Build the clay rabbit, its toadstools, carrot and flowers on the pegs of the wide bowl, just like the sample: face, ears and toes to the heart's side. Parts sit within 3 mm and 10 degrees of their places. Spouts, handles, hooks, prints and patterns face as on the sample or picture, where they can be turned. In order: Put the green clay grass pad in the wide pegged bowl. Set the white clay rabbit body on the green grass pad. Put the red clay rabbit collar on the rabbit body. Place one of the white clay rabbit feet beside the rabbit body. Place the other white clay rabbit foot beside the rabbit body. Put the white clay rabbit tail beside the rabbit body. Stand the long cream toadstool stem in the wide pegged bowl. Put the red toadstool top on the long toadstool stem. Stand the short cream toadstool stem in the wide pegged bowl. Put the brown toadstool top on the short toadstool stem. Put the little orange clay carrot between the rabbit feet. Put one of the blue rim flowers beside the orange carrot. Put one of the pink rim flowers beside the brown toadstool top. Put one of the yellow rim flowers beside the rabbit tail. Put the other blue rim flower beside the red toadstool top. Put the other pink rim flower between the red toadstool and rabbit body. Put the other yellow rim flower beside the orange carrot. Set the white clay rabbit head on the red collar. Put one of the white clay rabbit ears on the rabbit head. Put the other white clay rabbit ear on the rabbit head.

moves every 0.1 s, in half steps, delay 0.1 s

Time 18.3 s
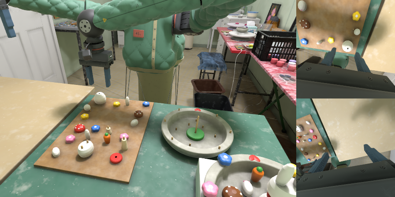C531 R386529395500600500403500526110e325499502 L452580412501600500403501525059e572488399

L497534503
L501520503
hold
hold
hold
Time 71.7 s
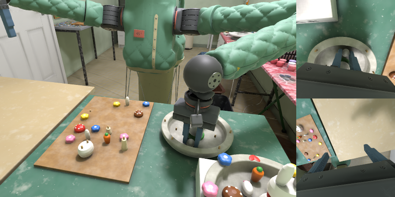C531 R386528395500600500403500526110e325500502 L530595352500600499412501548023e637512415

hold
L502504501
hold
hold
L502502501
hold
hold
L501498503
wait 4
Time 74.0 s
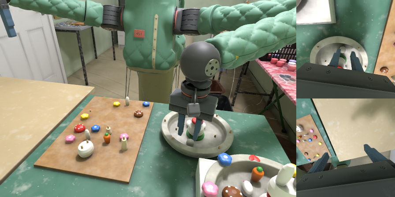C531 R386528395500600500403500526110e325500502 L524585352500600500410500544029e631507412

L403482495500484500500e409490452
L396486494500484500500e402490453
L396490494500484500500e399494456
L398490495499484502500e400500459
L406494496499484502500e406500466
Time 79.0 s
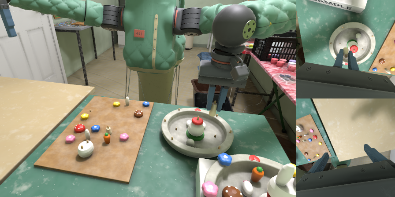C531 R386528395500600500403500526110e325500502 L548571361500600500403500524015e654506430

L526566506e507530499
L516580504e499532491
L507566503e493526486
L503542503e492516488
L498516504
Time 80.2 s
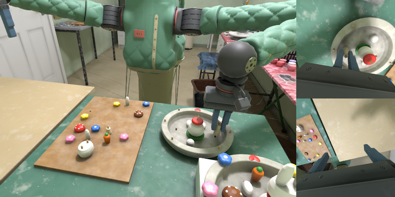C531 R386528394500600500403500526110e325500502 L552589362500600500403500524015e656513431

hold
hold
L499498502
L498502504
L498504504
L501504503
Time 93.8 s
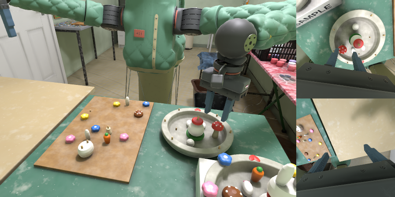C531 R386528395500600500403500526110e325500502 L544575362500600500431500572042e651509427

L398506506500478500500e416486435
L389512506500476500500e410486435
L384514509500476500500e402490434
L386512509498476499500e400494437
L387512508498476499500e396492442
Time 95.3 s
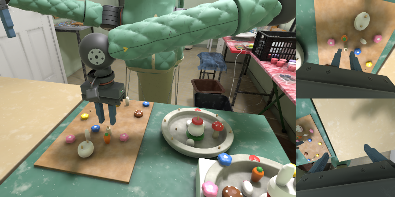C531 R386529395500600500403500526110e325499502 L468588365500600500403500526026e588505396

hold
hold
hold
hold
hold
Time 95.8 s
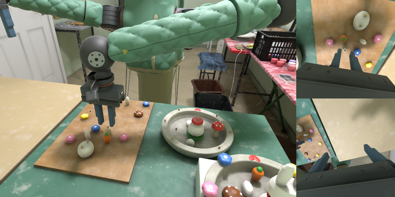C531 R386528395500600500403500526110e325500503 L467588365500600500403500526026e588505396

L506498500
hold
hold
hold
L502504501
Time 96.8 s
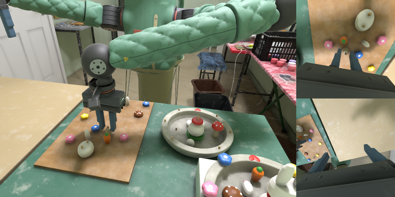C531 R386528395500600500403500526110e325500502 L468593365500600500403500526026e588508395

L502504501
hold
hold
L502498501500500500483
hold
hold
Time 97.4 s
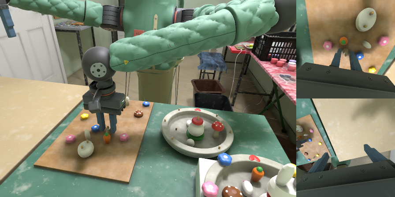C531 R386528395500600500403500526110e325500502 L468594365500600500403500526017e588508395

hold
L503494503
L503482503500500500493e490498498
L506468502e496492500
L518466503e507492503
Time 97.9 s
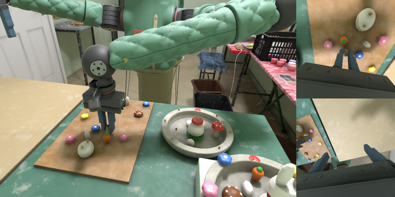C531 R386528395500600500403500526110e325499502 L468591365500600500403500526016e588506396

L539470505e526498506
L569476507e555498514
L594482508e578502521
L610484511e590504528
L614484512e592504533
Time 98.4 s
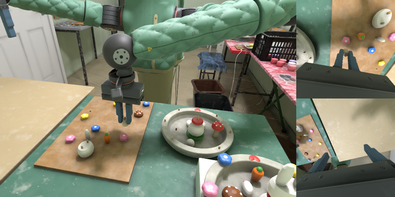C531 R386528395500600500403500526110e325499502 L488586367500600500403500526016e607504402

L612482511e589506536
L612482511e592512540
L608484510e587512542
L599490511e577516540
L572510508e551518528
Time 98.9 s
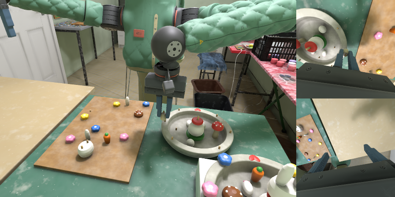C531 R386528395500600500403500526110e325499503 L516582370500600500403500526016e633505414

L547528506
L523538503
L506534500
L501522503
L501506503
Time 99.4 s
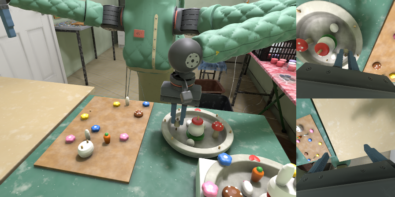C531 R386529394500600500403500526110e325500502 L523591370500600500403500526016e638510416

hold
hold
hold
hold
L497498501
hold
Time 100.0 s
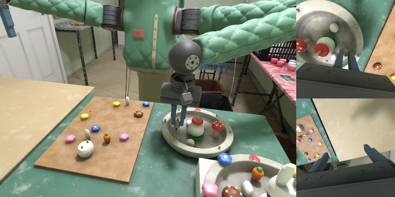C531 R386528395500600500403500526110e325500502 L522591370500600500403500526016e638510416

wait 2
L501498503
L499500502
L499504502
L501506503
L501506503
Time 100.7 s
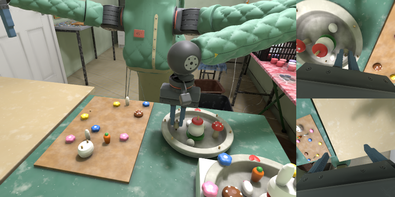C531 R386528395500600500403500526110e325500502 L522592370500600500403500526016e637510416

L501506503
L501506503
L501508503
L499506502
hold
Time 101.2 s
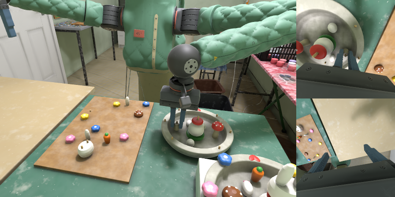C531 R386528395500600500403500526110e325500502 L522594370500600500403500526016e637511415

hold
L501498503499500502510
L501498503499500502509
hold
hold
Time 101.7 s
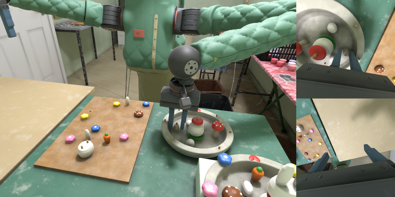C531 R386528395500600500403500526110e325500502 L522594370500600500403500526025e638512416

L499494502
L499484502
L498470504500498500500e489486495
L493456508500490500500
L482450512500482500521
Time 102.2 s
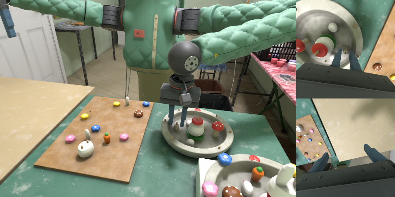C531 R386528395500600500403500526110e325499502 L521589371500600500403500523025e637508416

L469464522500474500500
L456482527500468500500
L450500532500464500500e455492473
L450508533500462500500e449488472
L451510534500464500500
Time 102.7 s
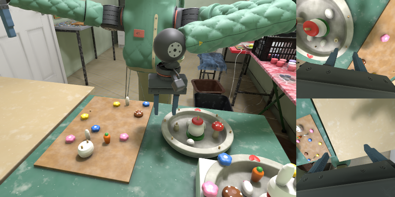C531 R386529394500600500403500526110e325500502 L510586377500600500400500494046e629504412

L449510535500464500500
L450510533500464500500
L452510532499464502500
L452510532499464502500e452498476
L455510531502468501500e447496476
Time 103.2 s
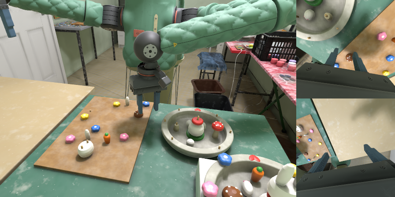C531 R386528395500600500403500526110e325500502 L497589386500600499408500461046e618502406

L461508527502476501500
L475506520500486500500
L487502512
hold
hold
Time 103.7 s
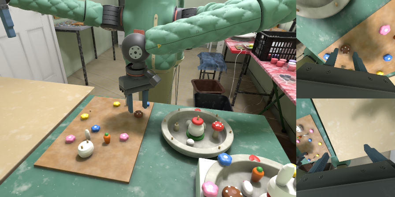C531 R386528395500600500403500526110e325499502 L490591390501600500413500450046e611501404

hold
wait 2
L504496502
hold
L504498502
hold
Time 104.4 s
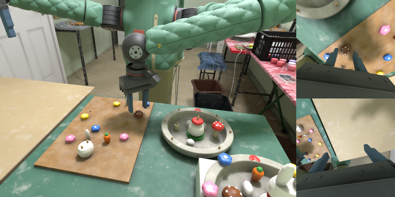C531 R386528395500600500403500526110e325500502 L490591390500600500413500450046e611501404

hold
L502504501
L503514499
L504520500
L504520502
L502516501
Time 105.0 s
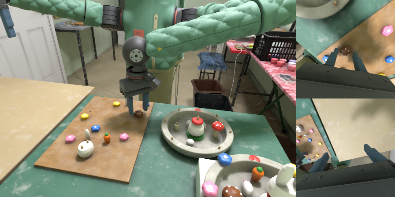C531 R386528395500600500403500526110e325500502 L491594390500600500413500450046e611504403

L502510501
L502504501
hold
L503498503499500502481
hold
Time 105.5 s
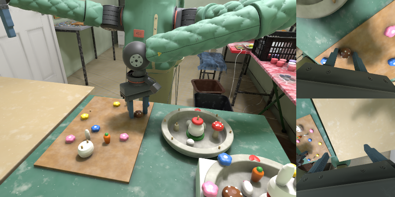C531 R386528395500600500403500526110e325500502 L490597390500600500413500450046e611505403

L502498501
hold
L502496501
L502486501500500500493
L504474500500498500500e497490501
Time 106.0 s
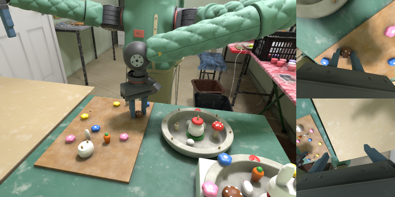C531 R386528395500600500403500526110e325500502 L491597390500600500413500450033e611505403

L519466491500494500500
L535462482500488500500
L551466471500476500500
L560472464500468500500
L565478462500464500500e543500522
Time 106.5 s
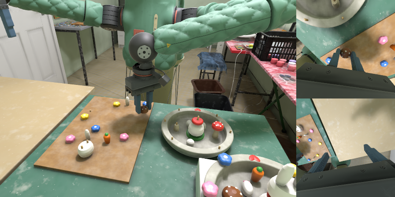C531 R386528395500600500403500526110e325499502 L498588385500600500421500439033e621502408

L565480462500464500500e540498523
L565482462500464500500e538500522
L563486461500464500500
L561492462500466500500
L557502467500470500500
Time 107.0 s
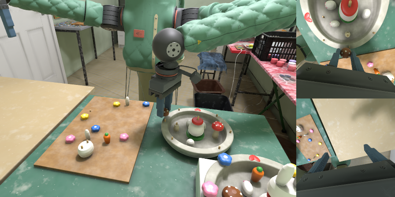C531 R386528395500600500403500526110e325500502 L515584374499600500445500417033e633502415

L540512477498480499500
L519516491498492499500
L507510499
L502502501500498500500
hold
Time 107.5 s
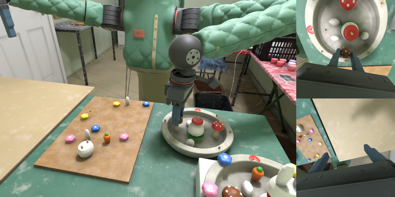C531 R386528394500600500403500526110e325500502 L522588370500600500455500410033e637504417

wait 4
L499496502
hold
hold
hold
L501500503
L500502504
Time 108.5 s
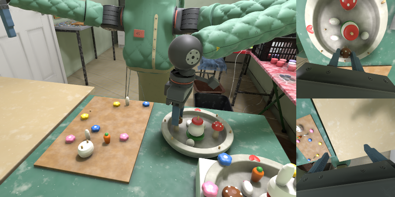C531 R386528395500600500403500526110e325500502 L522588370500600500456500410033e637504417

L498504504
L499506502
L501506503
L501506503
L501508503
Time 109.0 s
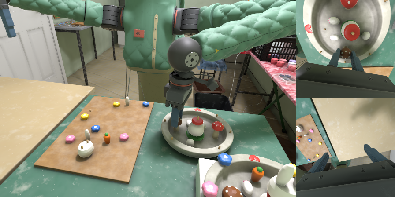C531 R386528395500600500403500526110e325500502 L522589370500600500456500410033e637505417

L501510503
L500506500e487502490
hold
hold
hold
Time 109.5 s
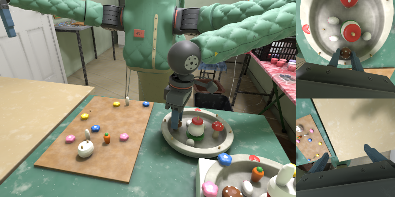C531 R386528395500600500403500526110e325499502 L522591370500600500456500410033e636505416

L501498503500500500510
L501498503500500500509
hold
hold
L501490503
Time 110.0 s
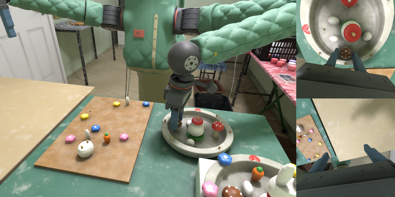C531 R386528395500600500403500526110e325499502 L522591370500600500456500410042e636505416

L499478502
L492466499500504500500
L476456495500510500500
L459462490500518500500
L440478484500528500500e435490463
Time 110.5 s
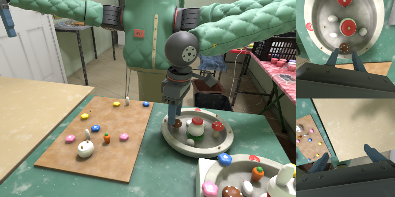C531 R386528395500600500403500526110e325499502 L517584369500600500450500414042e633502415

L428494481500534500489e422492457
L423496482500536500500
L425496482500536500500
L423496482500538500500
L426498480499538502500e420510463
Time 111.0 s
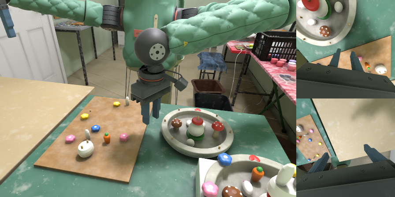C531 R386528395500600500403500526110e325500502 L497583363501600501424501435031e614501405

L424498480499536502500e419506467
L426498480497536501500
L423498482498538499500
L430498482500534500500
L433498483499530502500
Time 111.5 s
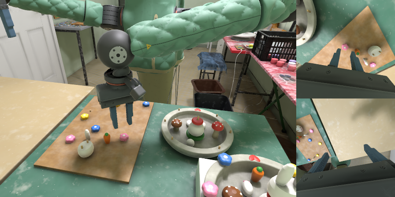C531 R386528395500600500403500526110e325500502 L476583358500600500407501464031e594502398

L451504487499524502500
L473512493500514500500e456518486
L488516497500506500500e471516490
hold
hold
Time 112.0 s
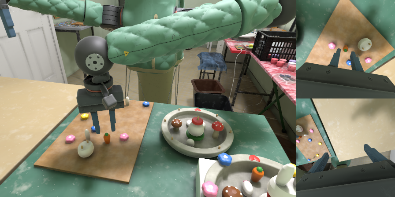C531 R386528395500600500403500526110e325499502 L468586355500600500403500476031e586505396

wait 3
L504496502
hold
hold
L504498502
hold
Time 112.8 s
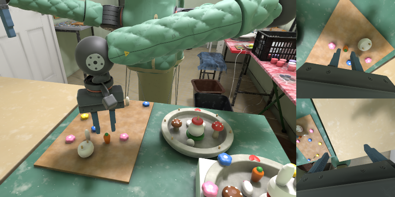C531 R386528395500600500403500526110e325499502 L469586355500600500403500476031e587505396

L502500501
L502508501
L502518501
L502526501
L502528501
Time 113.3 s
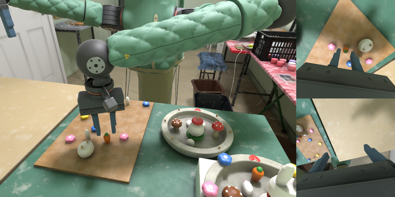C531 R386528395500600500403500526110e325499502 L469589355500600500403500476031e586507395

L501526503
L501516503
L504506502
L504500502
L502498501499500502481
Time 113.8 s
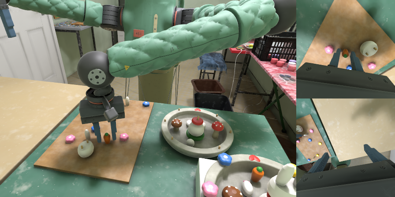C531 R386528395500600500403500526110e325499503 L469594355500600500403500476031e586509395

hold
L502496501500500500500
hold
hold
hold
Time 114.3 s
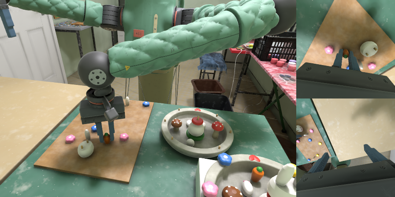C531 R386528395500600500403500526110e325499502 L469594355500600500403500476018e586509394

L503496503500500500493e488504497
L503484503500500500504e487494499
L506472502e494496500
L522466509500502500500e512496503
L545468516500504500500e536496508
L570472524500510500500e559496515
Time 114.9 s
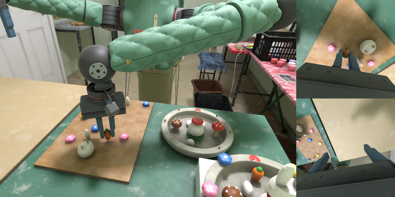C531 R386528395500600500403500526110e325499502 L472589357500600500403500477018e591505396

L590478533500516500500e578500521
L600482537500520500500e586502527
L600484537500522500500
L600484537500522500500
L597484538501520498500
